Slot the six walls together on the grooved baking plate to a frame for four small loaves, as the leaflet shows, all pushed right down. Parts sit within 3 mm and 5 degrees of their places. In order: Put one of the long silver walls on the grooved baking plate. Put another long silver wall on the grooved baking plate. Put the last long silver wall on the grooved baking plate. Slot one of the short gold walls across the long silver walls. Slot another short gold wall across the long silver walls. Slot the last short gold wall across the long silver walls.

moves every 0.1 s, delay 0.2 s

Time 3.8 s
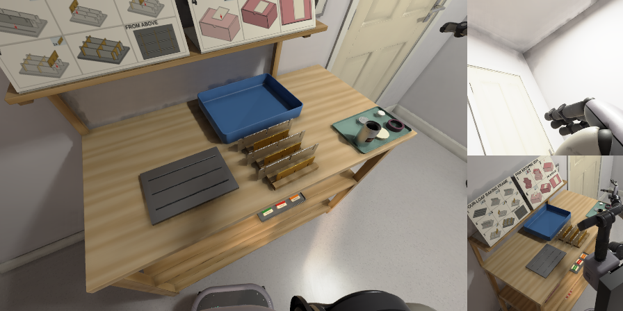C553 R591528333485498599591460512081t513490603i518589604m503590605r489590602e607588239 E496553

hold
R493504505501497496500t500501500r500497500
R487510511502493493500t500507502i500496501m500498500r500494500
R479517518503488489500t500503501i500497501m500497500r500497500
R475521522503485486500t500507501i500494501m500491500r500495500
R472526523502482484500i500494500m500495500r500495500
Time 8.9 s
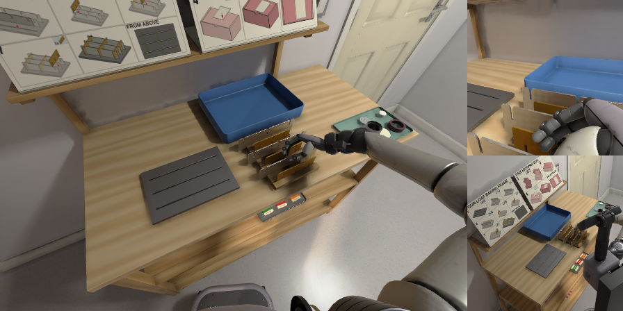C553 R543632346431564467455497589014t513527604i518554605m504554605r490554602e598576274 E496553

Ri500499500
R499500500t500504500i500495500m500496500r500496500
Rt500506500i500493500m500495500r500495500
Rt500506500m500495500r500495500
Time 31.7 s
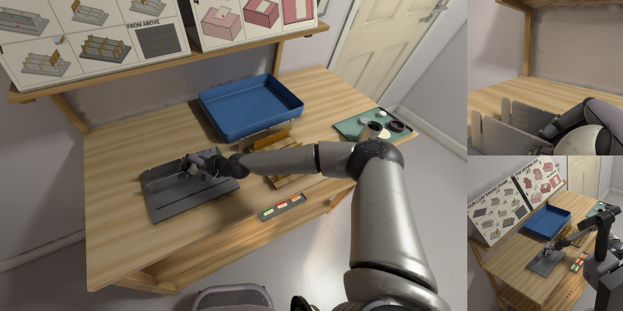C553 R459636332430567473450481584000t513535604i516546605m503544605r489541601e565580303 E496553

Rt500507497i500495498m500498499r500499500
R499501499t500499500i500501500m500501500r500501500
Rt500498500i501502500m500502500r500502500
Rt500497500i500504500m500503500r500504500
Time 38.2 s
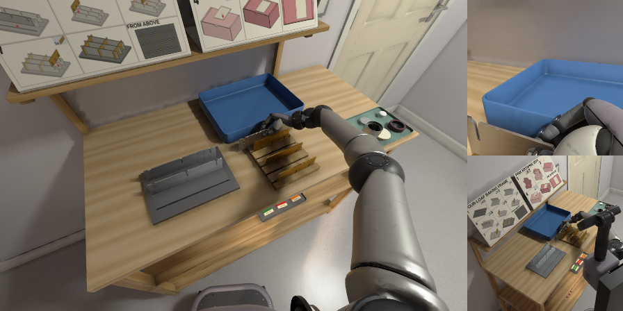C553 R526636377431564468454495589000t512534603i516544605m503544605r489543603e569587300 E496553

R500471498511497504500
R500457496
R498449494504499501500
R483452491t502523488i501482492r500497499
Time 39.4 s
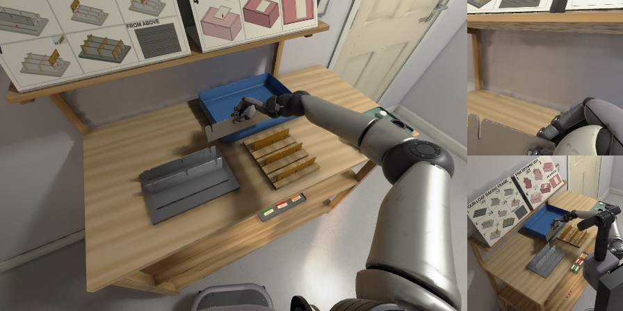C553 R495613367429566475452481586000t513535603i516545606m503543604r489540602e576572297 E496553

R448499449
R454500444
R460501439500500499500
R467502435500500499500t500523488i498483492
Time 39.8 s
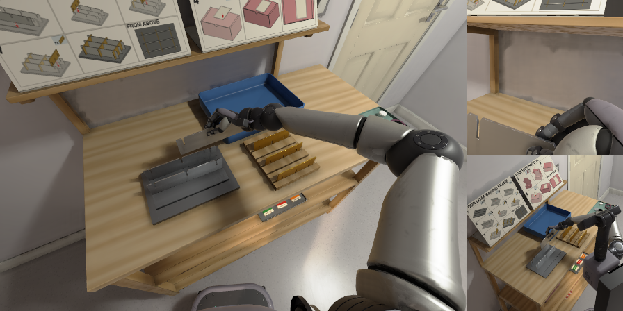C553 R477612351429566476453481586000t514535603i518545605m503543604r489540602e574566298 E496553

R472504434500500498500
R479509437
R484516444
R491526462
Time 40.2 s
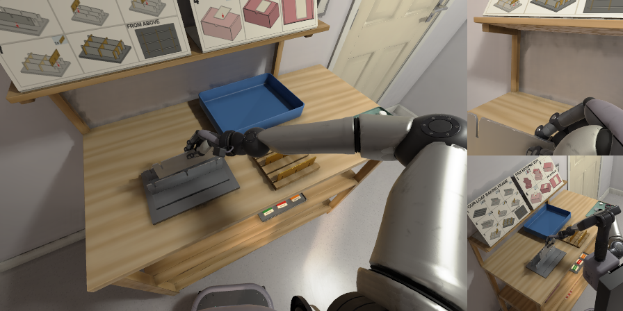C553 R467614330430567476453481586000t514535603i519545605m503543604r489540602e572557297 E496553

R495533479
R498535493
R499532498
R500521499
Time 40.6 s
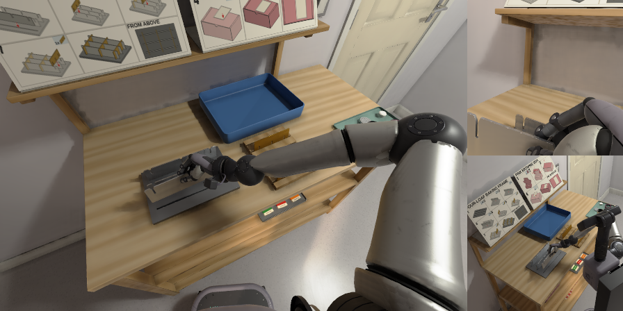C553 R465624320430568476453482586000t514535603i519545605m503543604r489540602e570563300 E496553

R499511499
R499503499501501500500t499523488i497483491r501495497
hold
hold
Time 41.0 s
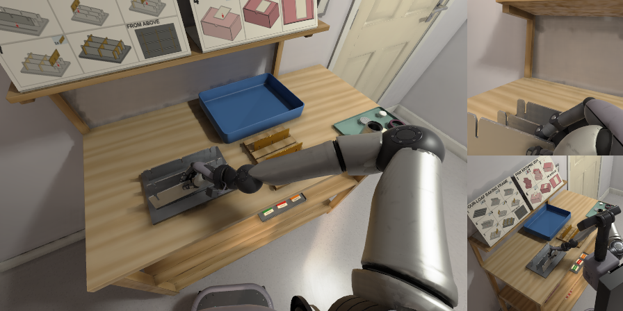C553 R465629320430568476453482586000t514535603i519545605m503543604r489540602e570568300 E496553

hold
hold
R500501499503500500500
R499502498506500501500
R499504498508500502500t498523488m501495497
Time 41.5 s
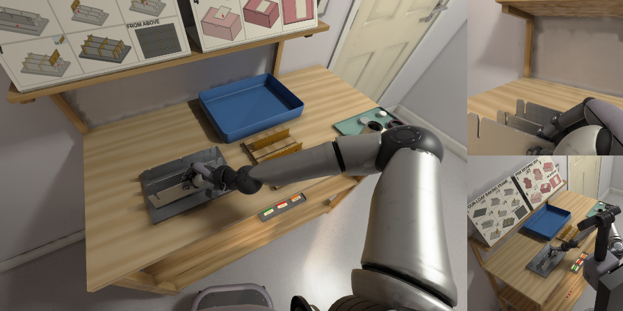C553 R465630320430568477453481586000t514535603i518545605m503542604r489539601e570568300 E496553

R499504498508500502500
hold
R499501498503500501500
hold
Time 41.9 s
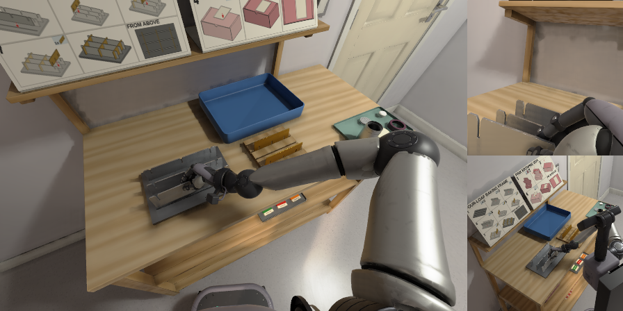C553 R465631320429568483454473585000t513534603i518545605m503543604r489539601e571572300 E496553

hold
hold
R499501500
R499503500499500500500
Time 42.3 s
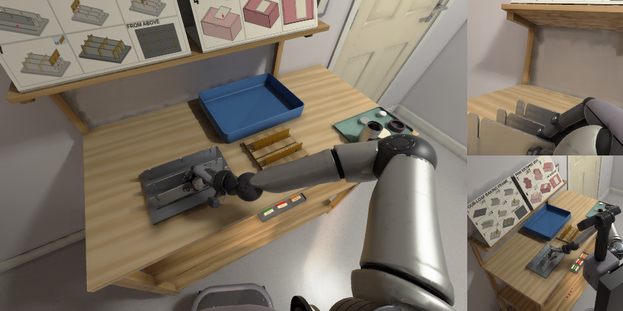C553 R464631319428568484454471584000t513534603i518545605m503543604r489539601e571573300 E496553

R499505500
R499506500t497523489i498482491r502495497
R499506499500500499500
R499506499
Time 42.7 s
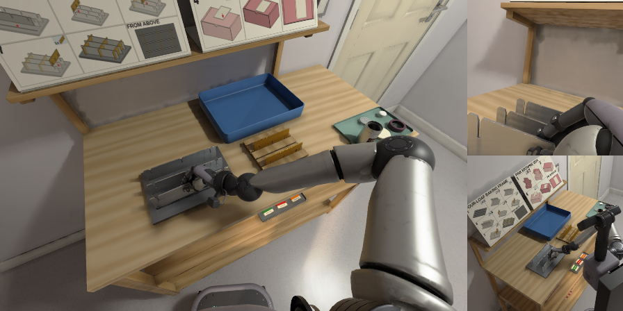C553 R464633320428567483454472584000t513534603i518545605m503543604r489539601e571574300 E496553

hold
Rt498524488r501496498
hold
hold
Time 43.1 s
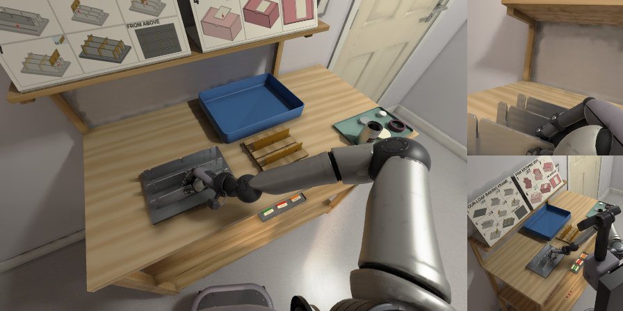C553 R464634320429568483454473584000t513534604i519544605m503542604r490540601e571575301 E496553

R498500500499500500500
R496501500497501500500
R497502500
R498503500498501501500
R500504500498500502500
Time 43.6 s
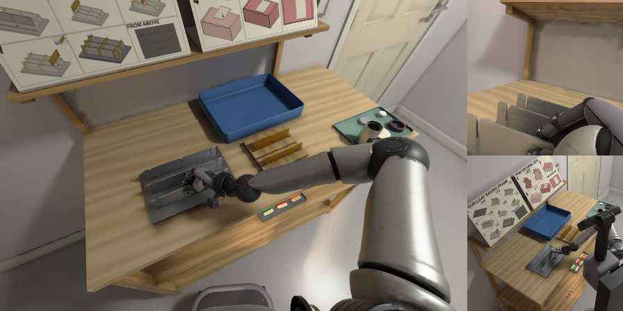C553 R464635320428567482454475585000t513534604i519544605m503542604r490540601e570575301 E496553

R501504500498500503500m501496498
R501503500
hold
hold
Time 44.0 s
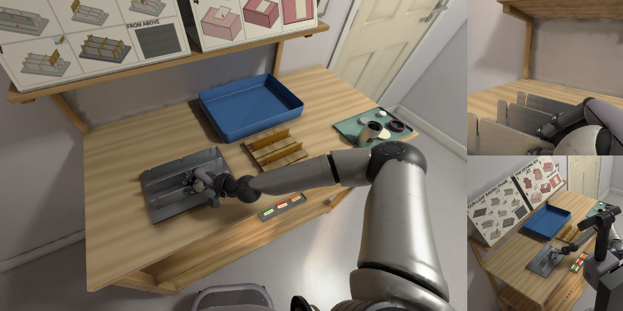C553 R464636320427565480455475586000t513534604i519544605m504543604r490540602e571579300 E496553

hold
R499501500t498513495i498491496m500498499r500498499
Rt499500500i500499500m499500500r500499500
Rt500498500i500501500m500502500r500502500
Rt499497500i501502500m500503500r500503500
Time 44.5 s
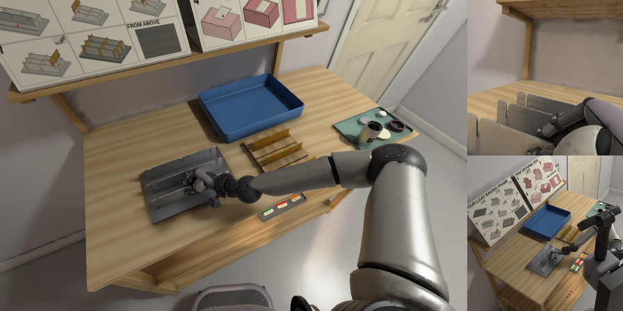C553 R464636320426565481455475586000t514533604i518545605m504543605r490540602e572579300 E496553

Rt499497500i501504500m501504500r500503499
Rt499495500i500506500m500507501r500506500
Rr500510500
Ri499503500m499505500r500508501
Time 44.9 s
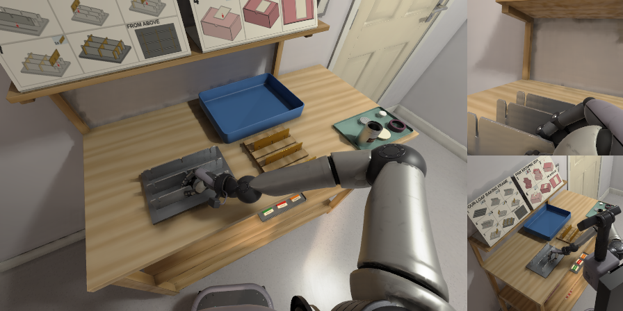C553 R464636320426565480455475586005t513530604i519548605m505547605r490543601e572579300 E496553

Rr500506501
Ri499501500
hold
hold
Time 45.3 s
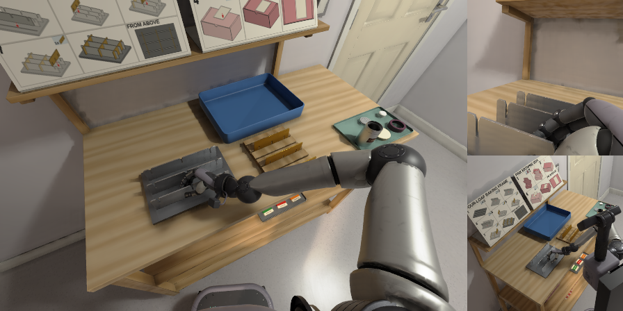C553 R464636320426565480455475586014t513526604i518553605m504553605r490553602e572579300 E496553

hold
R499491499
R499480499
R499468500
R499463500
R499465499
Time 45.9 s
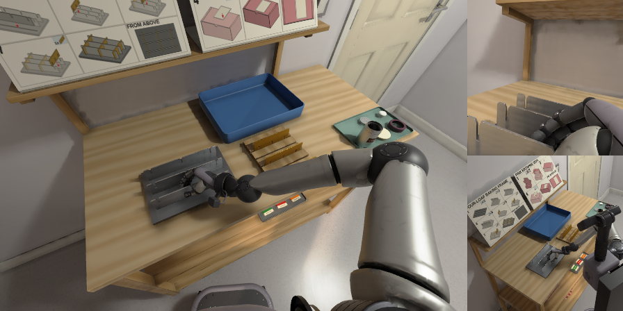C553 R464633320426565481455475586014t513526604i518553605m504553605r490553602e572574300 E496553

R499471499
R499482499
hold
R499497499
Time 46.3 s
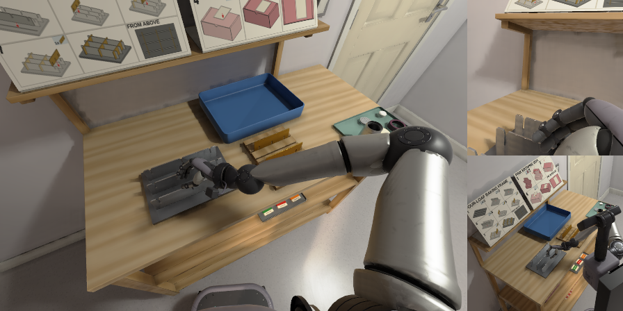C553 R464622320427565481455475586014t513526604i518553605m504553605r490553602e572565299 E496553

hold
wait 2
Rt500499501i500502501
Rt499491502i501511502m500506502r500497498
Rt499479502i501522502m500518503r501485486
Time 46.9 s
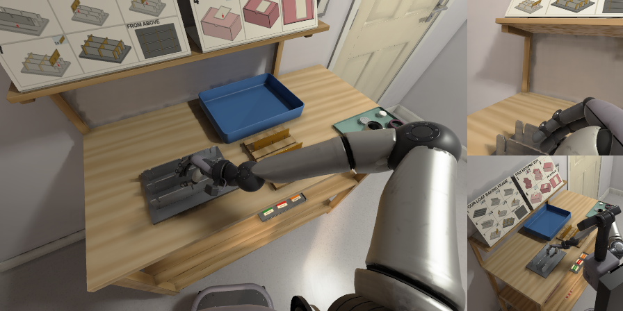C553 R464620320426565480455475586015t513526604i518553606m504553605r490553602e572564299 E496553

Rt500470499i502530498m501525502r502480470
Rt501472497i501523497m502526499r502485462
Ri501515497m502521498r501495471
Rm501513498r500501486
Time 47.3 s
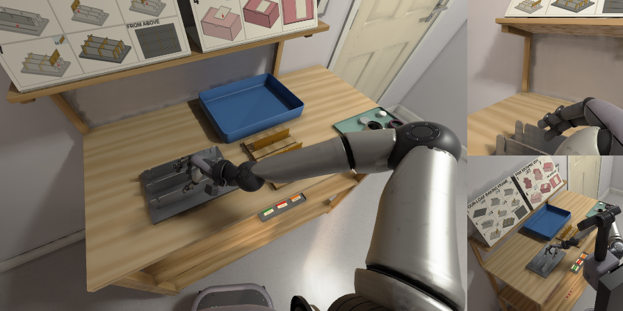C553 R464620320426565480455475586069t512498605i519582606m504577607r492533573e572564299 E496553

Rt500497499r500500494
Rr500501496
hold
R502495501500499503500t500505502i500499500m500499500
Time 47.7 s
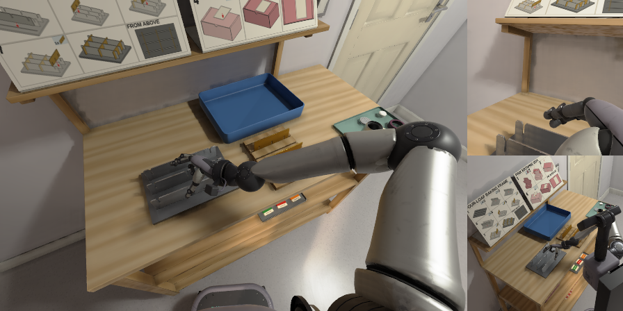C553 R464620320426565480455475586081t513490603i520589604m505589606r492533557e572564299 E496553

R507488503500497506500t500510503i500497501m500497500r500500498
R518480508502494510500t500507501r500500499
R532475514504493512500t500505500i500493501m500489500
R547477519506494510500t499509499i500488500m500489500r500500501
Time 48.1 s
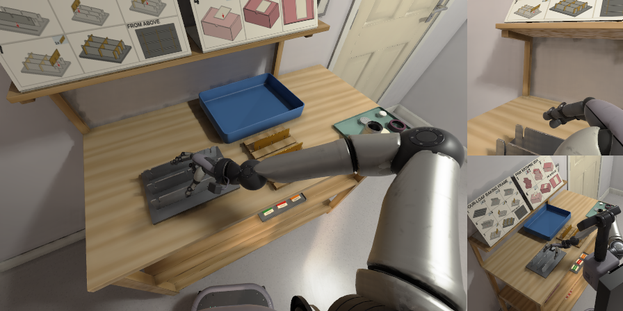C553 R466617321423561478454472584078t513497605i520587605m505587605r492534555e577569296 E496553

R558483522507497504500t499509500i500489500m500489500
R563491522507500498500t500510500i500490500m500488500
R563497520507502493500t500505500i500489500m500488500
R562502518506504490500t500511500i500489500m500488500
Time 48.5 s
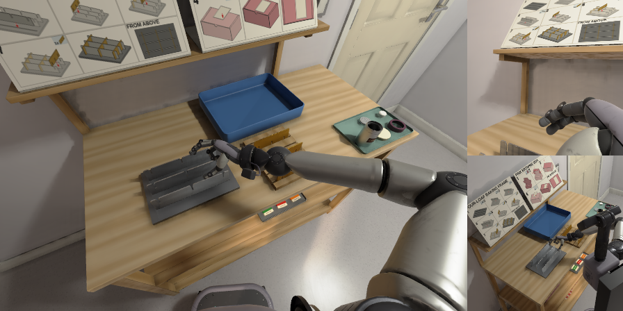C553 R483610327420557479453463580055t512507605i520574606m505574606r492534556e592582282 E496553

R563505516505505487500t500510500i500490500m500495500
R563506514504506485500t500510500m500494500
R563508512503506483500t500504500i500494500m500494500
R563508510502507481500t500504500i500495500
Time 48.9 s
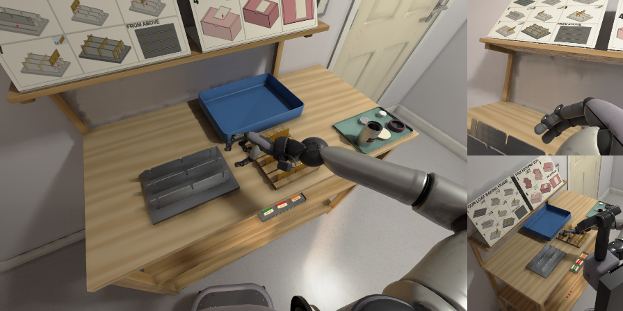C553 R505612333428568487452464580032t513517605i520561606m505563606r492534556e600580270 E496553

R563508508501508479500t500503499i500497499m500498499
R562507506500508478500t501510498i500494499m500496499r500500498
R561506504499509478500t500502500i500499500m500498500r500500499
R554511502498508480500r499500500
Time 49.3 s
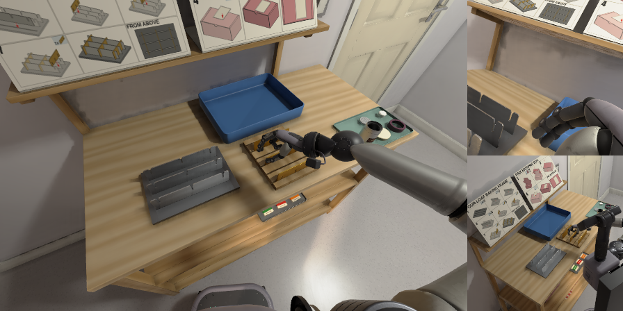C553 R527615337444583494452474584021t513523604i520556605m505557605r492534555e605576260 E496553

R544519501498507483500r500500501
R529527501499504488500i500501500
R515531501
R505526500500501497500
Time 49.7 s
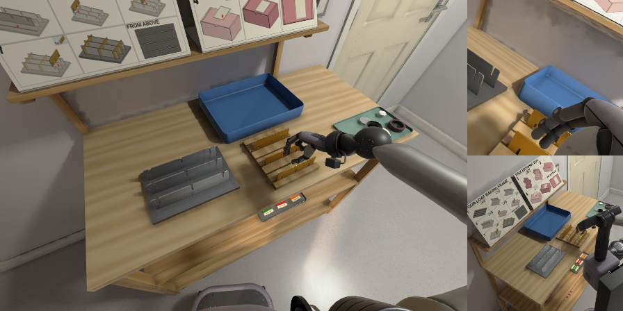C553 R544621337462592496455485588021t513523605i520556605m505556605r492534555e606576254 E496553

R501516500
hold
hold
hold
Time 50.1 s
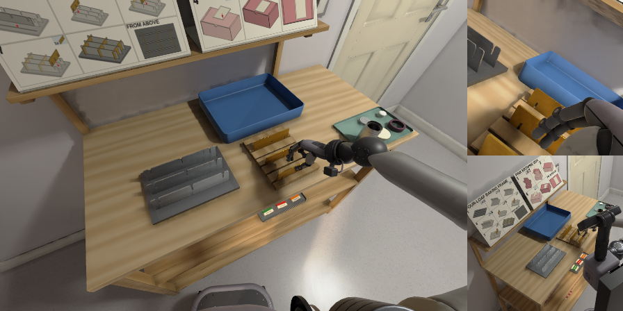C553 R546628337464593496455486588021t513523605i520556605m505556605r492534555e606577255 E496553

hold
R498507500i500499500
R498515500t500501500m500499500
R499521500
R499521500500500501500
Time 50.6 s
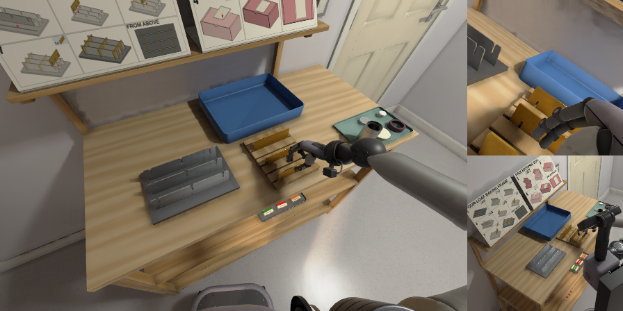C553 R546630338464593496455486588020t513523605i520555605m505556605r492534555e606577255 E496553

R500515499
hold
R499502499
Rt500505500i500496500m500496500
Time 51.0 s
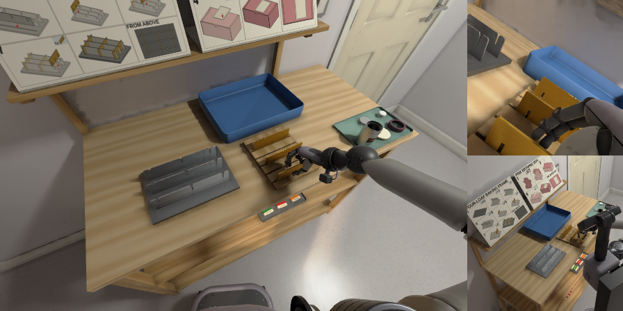C553 R546636337463593496455486588019t513524605i520555605m505555605r492534555e606578256 E496553

Rt500506500i500495500m500495500
Rt500506500i500495500m500495500
R499499500t500506500i500495500m500495500
Rt500505500i500495500m500495500
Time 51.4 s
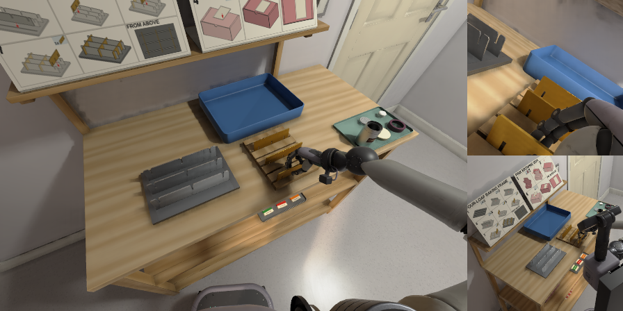C553 R546636337463593496455486588010t513529605i520551605m505551605r492534555e606578256 E496553

Rt500505500i500494500m500495500
Rt500505500i500494500m500494500
Rt500505498i500498499m500498499
Rt501512495i499496497m499497497r500500498
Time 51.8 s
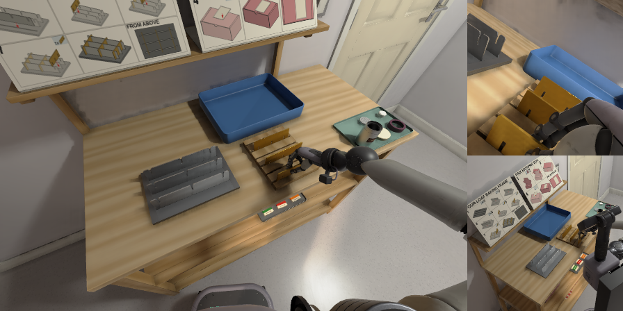C553 R546636338463593496455486588000t513533605i520546606m506545606r492534555e606578256 E496553

Rt502518492i498493495m499494495
Rt502518492i498493495m499493496r500500497
Rt502517493i498491496m500492496
Rr500500498
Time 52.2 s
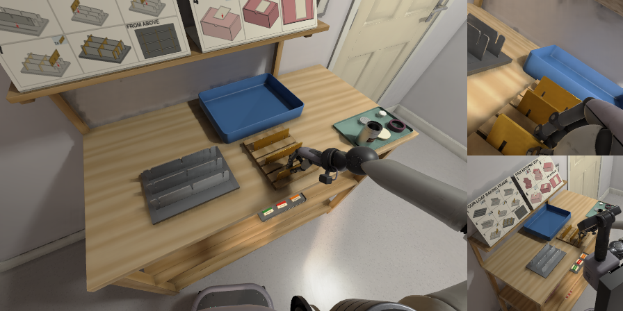C553 R546636338463593496455486588000t513535604i520546605m505545605r492534553e606578256 E496553

R499493500r500500498
R499482500499500499500r500500498
R501470494
R506463484499500499500r500500498
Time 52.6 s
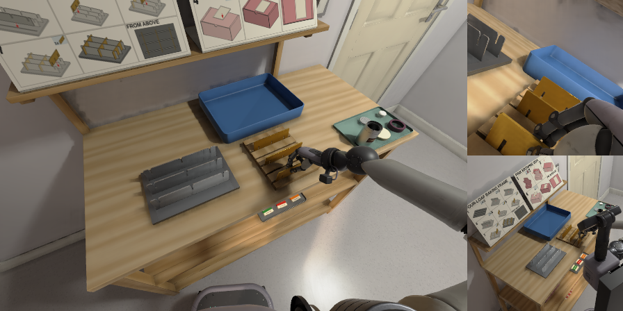C553 R546634337463593496455486588000t513535604i521546605m506545605r492534551e606577256 E496553

R513462471499500499500
R518463459e507502451
R504468462500497499500r500501498
R477476476500492500500
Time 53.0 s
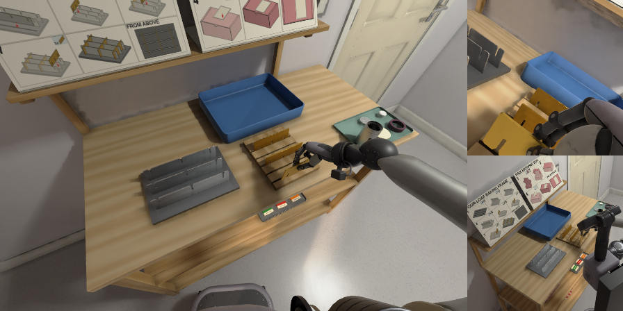C553 R549622330464593495455488589000t513535604i521546605m506546605r492534549e608577245 E496553

R450484493500487500500
R434490505500484500500
R429493509500482500500r500501499e490492560
R427495508500480500500e484493564
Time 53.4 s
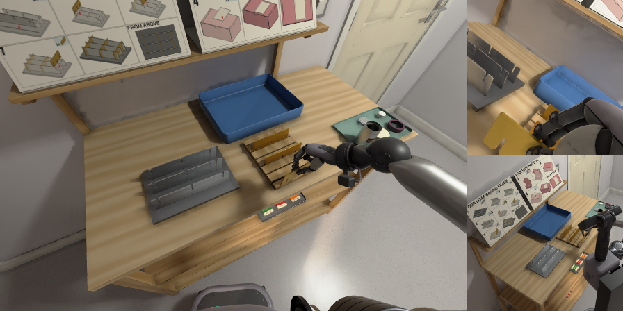C553 R538616325465593491445487583000t513535604i521546605m506546605r492535547e607576248 E496553

R427495505501478500500e477495565
R427495503501477500500e471495564
R429496501501476500500e466497561
R431497500501476500500
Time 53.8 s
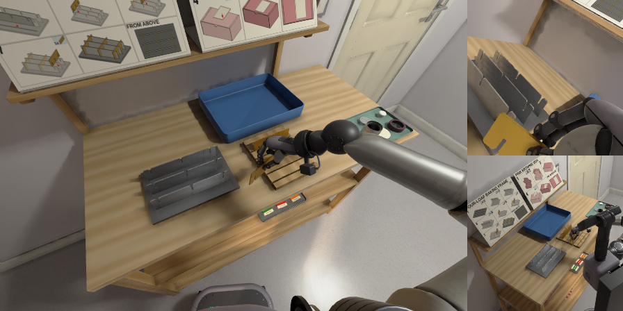C553 R514614327469594483426488567000t513535604i521546605m506546605r492536546e601574270 E496553

R434498498501476500500
R437498497502476500500
R440498495502475500500
R442498494501475500500
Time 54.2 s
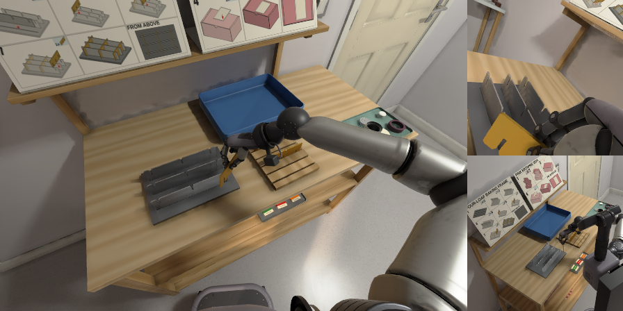C553 R492614326475594476411487543000t513535604i521546605m506546605r492536546e587573289 E496553

R444498493501475500500e448509534
R446499493501476500500
R448500492501476500500
R450500491501475500500
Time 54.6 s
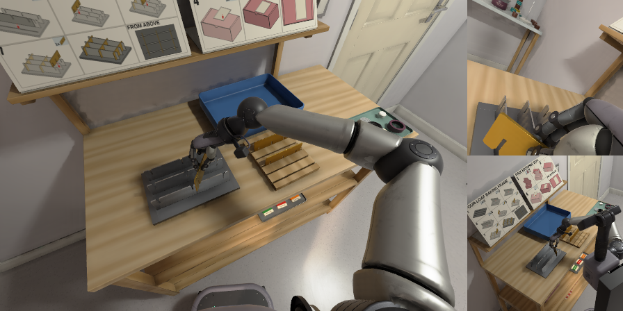C553 R474614325483594471402487515000t513535604i521546605m506546605r492536546e569575301 E496553

R451500490501475500500
R453500490501476500500
R454500489502476500500
R457501489502477500500e435506503
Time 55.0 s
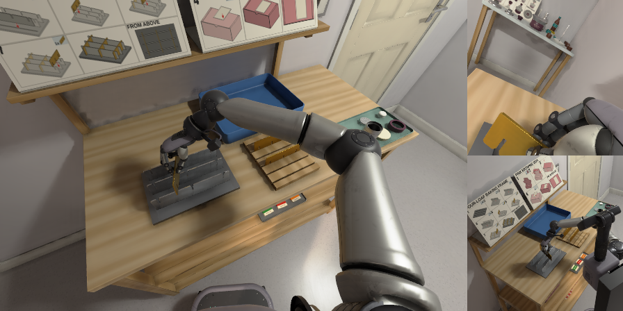C553 R458614322492594468402488486000t513535604i521545605m506546605r492536546e549577308 E496553

R463504490501480500500
R472511492501485500500
R482513494501490500500
R492510496
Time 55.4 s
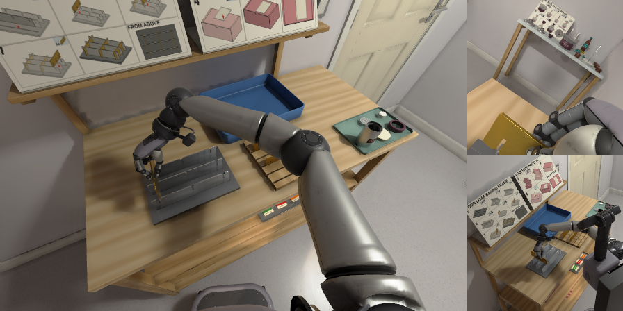C553 R445616319500595468408488463000t513535604i521545605m506546605r492536546e530579308 E496553

hold
hold
hold
Rt503516493i497490496
